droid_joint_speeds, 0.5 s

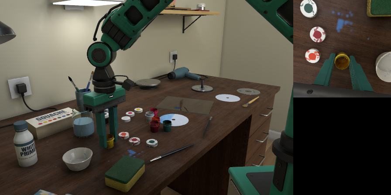R joints -87 44 -39 94 -36 42 33, 519 521 22, 0 1 -100, -77 64 1, 35. Camera -122 421 377, 95 -3 -32, -4 -100 -2

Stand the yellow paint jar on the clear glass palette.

[0.03, -0.16, -0.12, -0.03, -0.12, 0.20, -0.13, 0.77]
